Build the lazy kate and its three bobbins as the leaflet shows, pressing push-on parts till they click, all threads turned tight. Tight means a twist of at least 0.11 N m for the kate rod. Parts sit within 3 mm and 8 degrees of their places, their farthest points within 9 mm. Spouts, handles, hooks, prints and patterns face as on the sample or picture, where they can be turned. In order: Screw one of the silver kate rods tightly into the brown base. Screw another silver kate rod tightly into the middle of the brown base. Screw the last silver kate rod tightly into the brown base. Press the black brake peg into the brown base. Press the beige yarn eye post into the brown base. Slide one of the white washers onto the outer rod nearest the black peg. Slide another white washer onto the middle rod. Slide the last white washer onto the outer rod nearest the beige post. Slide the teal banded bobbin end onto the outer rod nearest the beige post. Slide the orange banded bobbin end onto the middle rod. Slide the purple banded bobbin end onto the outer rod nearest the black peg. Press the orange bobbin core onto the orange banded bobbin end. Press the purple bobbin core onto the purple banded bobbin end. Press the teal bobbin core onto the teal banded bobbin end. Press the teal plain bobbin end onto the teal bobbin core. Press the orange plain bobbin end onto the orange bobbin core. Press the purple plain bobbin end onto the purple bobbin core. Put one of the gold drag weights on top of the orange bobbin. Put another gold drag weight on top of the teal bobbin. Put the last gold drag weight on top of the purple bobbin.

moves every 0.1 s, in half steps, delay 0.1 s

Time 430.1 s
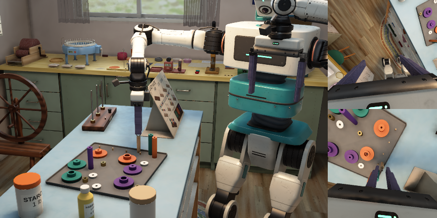C519 R474645597500600501499499600027e475558669 L582583521500600500418500557128e655528514

R501534498
R500520500
R500512500
hold
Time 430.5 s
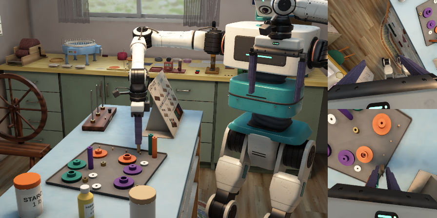C519 R474654597500600500498500600027e475561667 L582582521500600500418500557128e655528514

hold
R500500500500500500473
hold
hold
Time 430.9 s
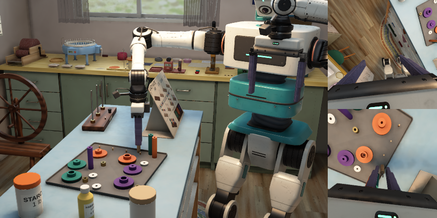C519 R474655597500600500499500600027e475561667 L582582521500600500418500557128e655528514

hold
hold
hold
R499482502
R496462505500498500500
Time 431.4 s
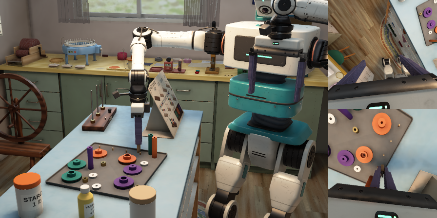C519 R474654597500600501499499600013e475561667 L582583521500600500418500557128e655528514

R488448521500490500500
R477442541500480500500
R466462560500472500500
R460486571500466500500
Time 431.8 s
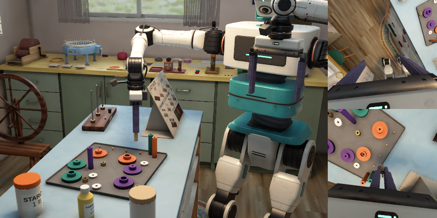C519 R471643603500600500488500599013e477559675 L582583521500600500418500557128e655528514

R457496574500464500500
R456498576502466501500
R456500578502466501500
R456500576502464501500
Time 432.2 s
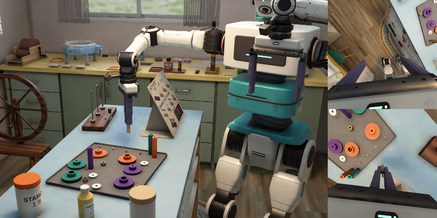C519 R461642620500600500462500592013e482562689 L582583521500600500418500557128e655528514

R456498576502464501500
R456498576500464500500e531514538
R456498576500464500500e530518536
R456498576502464501500
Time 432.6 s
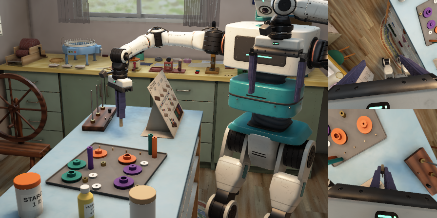C519 R451642637500600500438500578013e489564700 L582583521500600500418500557128e655528514

R456498576502464501500
R456498576502464501500
R456498576500464500500
R455500573500464500500
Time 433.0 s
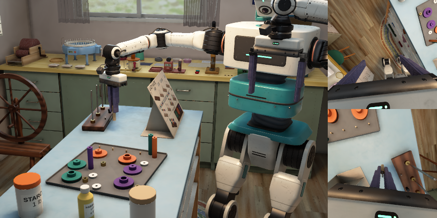C519 R441641654500600500419500559013e494567706 L582582521500600500418500557128e655528514

R457500574501464503500e511508510
R457500574501464503500e508510507
R463500563500468500500
R472502549502476501500
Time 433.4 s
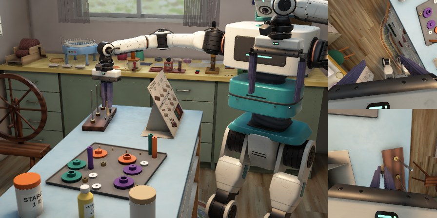C519 R432641671500600499406500535013e497568708 L582583521500600500418500557128e655529514

R480508531502484501500
R490514518502490501500
R495514507
R499510504
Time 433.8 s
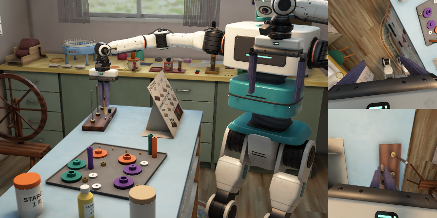C519 R428643677500600500403500524013e496568708 L582582521500600500418500557128e655529514

R500504500
hold
hold
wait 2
R500502500500506500500
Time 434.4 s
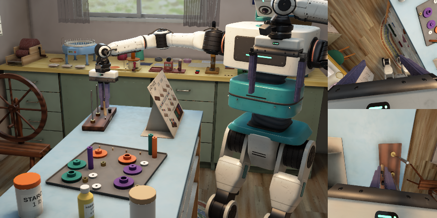C519 R428644677500600501403500524013e496568708 L582582521500600500418500557128e655529514

R498506499500510500500
R499512497500510500500
R501516498500508500500
R502518501
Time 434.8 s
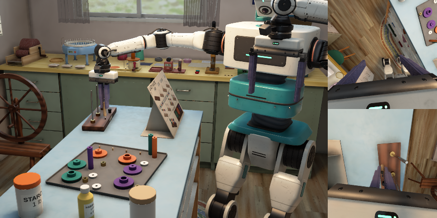C519 R428646677500600501405500530013e496567707 L582583521500600500418500557128e655529514

R502518501
R502520501
R504520499498500499500
R507522498499500497500
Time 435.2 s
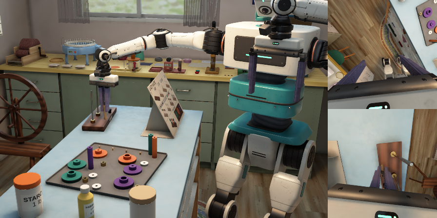C519 R428650677500600501405499531013e495567707 L582582521500600500418500557128e655529514

R510528497
R511532498498500495500
R511536498
hold
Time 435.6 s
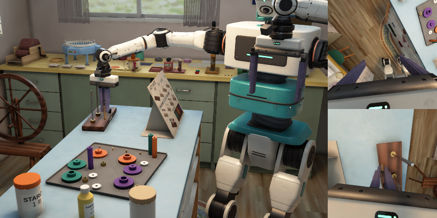C519 R428650677499600501405499532013e495567706 L582583521500600500418500557128e655528514

hold
hold
R509528499
R507518498497498497500
R504512499
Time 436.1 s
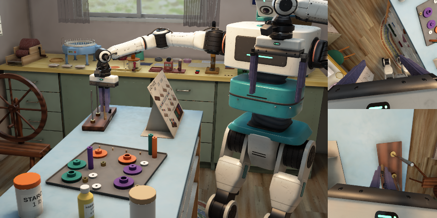C519 R428650677499600501405499532013e495567706 L582583521500600500418500557128e655529514

R503506499499500497500e504506501
R501502498500500500500
R501500498500500500515
hold
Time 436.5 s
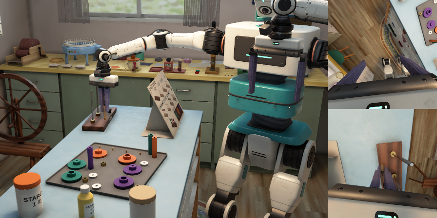C519 R428650677500600500405500532013e496568707 L582582521500600500418500557128e655529514

hold
hold
hold
hold
R499482502
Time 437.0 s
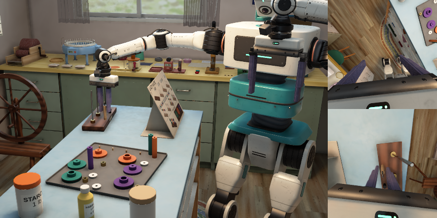C519 R428650677500600500405500532028e496568707 L582582521500600500418500557128e655528514

R500458500
R503434492
R507420479497500501500
R518436449496500501500
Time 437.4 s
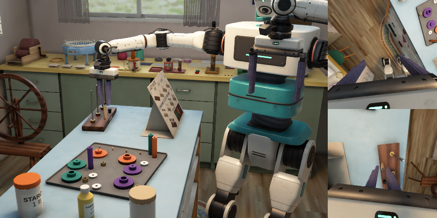C519 R428639676499600500405499532028e496568708 L582582521500600500418500557128e655528514

R529464419493500502500e499506497
R533492401490500503500
R536510398490502503500
R538520399491502501500
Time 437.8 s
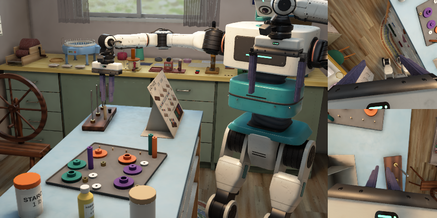C519 R435632657497600494405499532028e496568708 L582582521500600500418500557128e655528514

R539522401489500500500
R541524402489500502500
R541526402489502502500
R543526403490502503500
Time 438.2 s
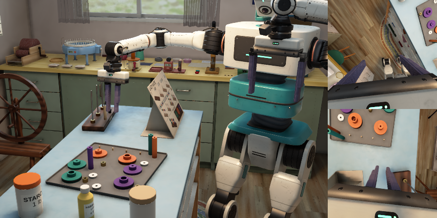C519 R444637635495599487406499533028e493566704 L582582521500600500418500557128e655528514

R545526403490500503516
R546526406489500502500
R548524407489502502500
R550522407490502503500
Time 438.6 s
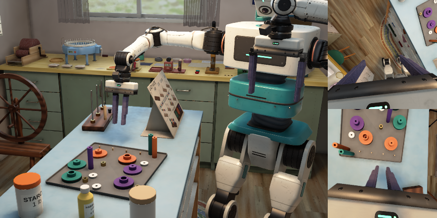C519 R454643614493598480406500534034e487564697 L582582521500600500418500557128e655528514

R550522407490500505500
R552522408488500504500e469486438 Le500500500
R553522409489502502500
R552518408490502503500
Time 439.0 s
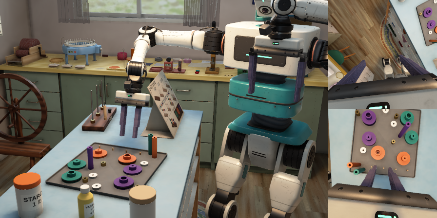C519 R465648593489596473406499535044e480561684 L582582521500600500418500557128e655528514

R556522414490500503500
R551520422490500503500
R542516436493502502500
R529510455494502500500
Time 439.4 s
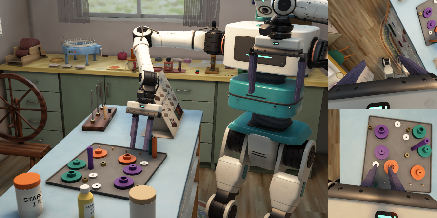C519 R477653574487594468406500535044e475560667 L582582521500600500418500557128e655528514

R516506472496500501500
R510504484
R506502489
hold
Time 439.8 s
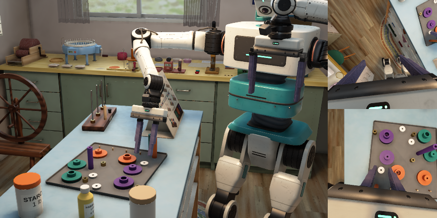C519 R481654569487593466407500536044e474561659 L582582521500600500418500557128e655528514

hold
hold
hold
hold
R500512500
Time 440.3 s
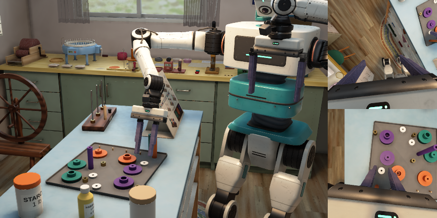C519 R481654568487593465407500536044e474562659 L582583521500600500418500557128e655528514

R500526500e499504491
R502534501e499506491
R500534500e500510489
R500528500
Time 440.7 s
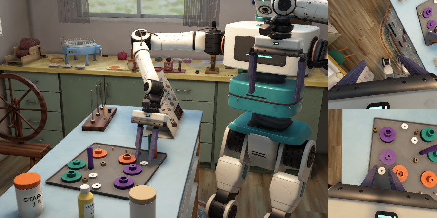C519 R481660568487593465407500536044e474563657 L582583521500600500418500557128e655528514

R500518500
R500512500
R500508500
hold
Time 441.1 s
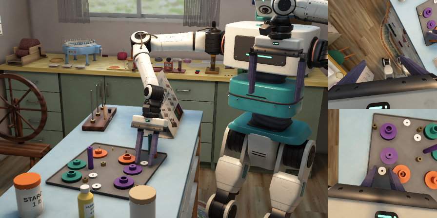C519 R481664568487593465407500536044e474565655 L582583521500600500418500557128e655528514

R500500500499500502460
R500500500499500502460
R500502500500500500460
hold
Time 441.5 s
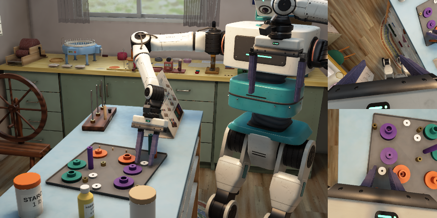C519 R481664568486593465407499536044e474565655 L582583521500600500418500557128e655528514

R499502502500500500460
R497500501500500500490
R498500499500500500490
R498500499500500500490
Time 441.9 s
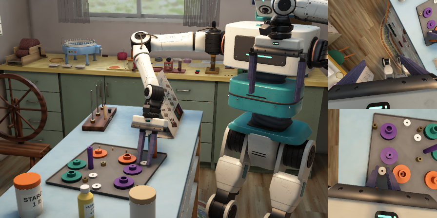C519 R481664568487593465407500536028e474565656 L582583521500600500418500557128e655528514

hold
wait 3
R500482500
R499460504
R491438520500502500500
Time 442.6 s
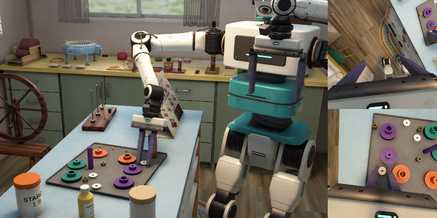C519 R481662568487593465407500536028e474564656 L582583521500600500418500557128e655528514

R484426539500504500500
R477428560500506500500
R466440577500506500500
R461450586501508498500
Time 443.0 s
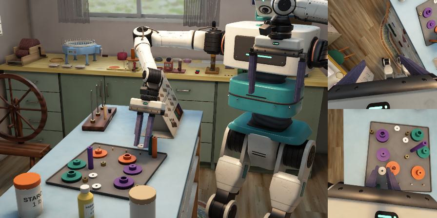C519 R477647577485592465408500538028e475560670 L582583521500600500418500557128e655528514

R462452589503508499500
R462456590502508501500
R459460592502508501500
R457466591502508501500e559532578
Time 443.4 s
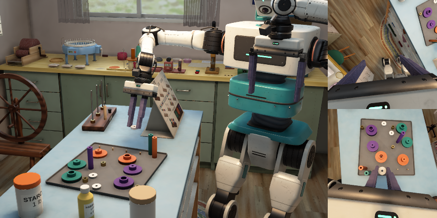C519 R469636596483592466410500544028e485563694 L582583521500600500418500557128e655528514

R457470593500508500500
R458474595500508500500
R457480597503510499500
R457486597503510499500e554526540
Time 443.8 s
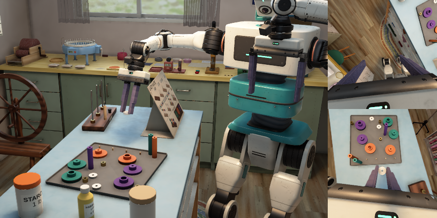C519 R459629617482592466413500549028e499570710 L582583521500600500418500557128e655528514

R457490599502508501500e552526533
R455490599502508501500e546522527
R455488599502510501500
R457488597502510501500
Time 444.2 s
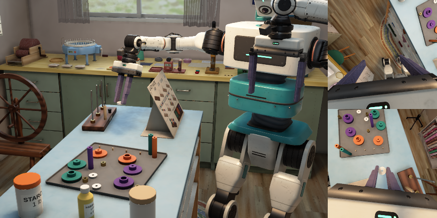C519 R450626639480593468416500554028e511575718 L582582522500600500418500557128e655528514

R457486597502508501500
R457482597500508500500e520508509
R457482597500510500500e513508505
R457480597502510501500e504502501
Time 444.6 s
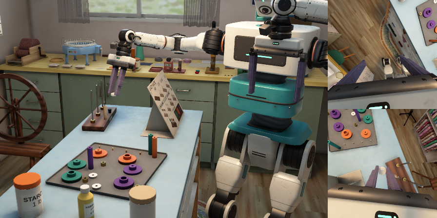C519 R440623661478593469420501560028e517577721 L582583521500600500418500557128e655528514

R457478597502508501500
R457480597502508501500
R455482597502510501500
R455488597502510501500e480490491
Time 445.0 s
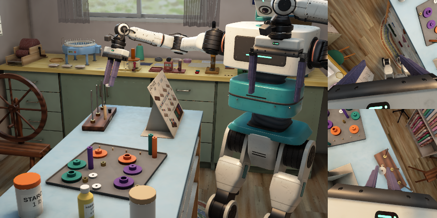C519 R431618683476593471424501565028e517576721 L582583521500600500418500557128e655528514

R458494595502510501500e477494488
R461498586501508503500
R467500571504506501500
R476500551504506501500
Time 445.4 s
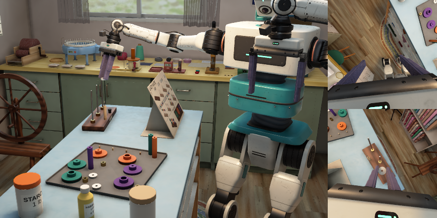C519 R422616704474592472428501570028e512573719 L582583521500600500418500557128e655528514

R482500532
R489500519502502501500
R494500511
hold
